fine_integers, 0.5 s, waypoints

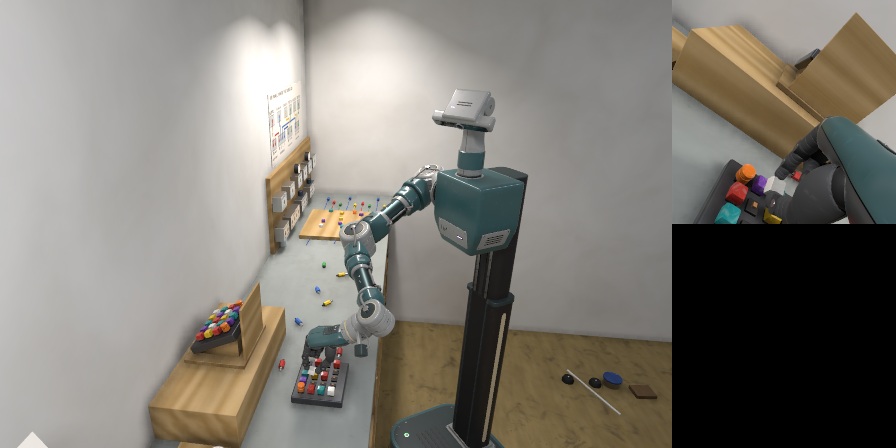R 609 139 83, 25 -17 -95, 81 -51 30, 6, tips 15 31 124, 16 59 126, 7 44 66, -10 42 59, -22 40 54. Base. Camera 922 1012 866, -37 -85 -39, -92 40 0
60934,13918,8319,25087,13819,1962,572,1510,3061,12446,1558,5888,12610,672,4379,6627,-982,4151,5890,-2165,4043,5379,0,0,0

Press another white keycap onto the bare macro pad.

60896,14020,7593,25078,13821,1937,0,1593,3813,12270,1651,5169,12406,664,4371,6605,-987,4161,5859,-2106,4018,5411,0,0,0
